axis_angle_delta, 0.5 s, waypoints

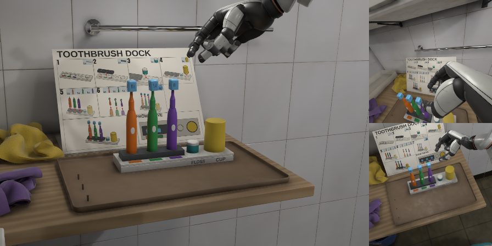R 644 -6 1081, 19 67 -71, 97 -26 1, 22, tips 21 36 176, 26 97 178, 6 62 105, -14 57 94, -30 56 85. Camera -197 671 1190, 77 -58 -26, -60 -80 3

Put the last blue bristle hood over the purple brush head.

done
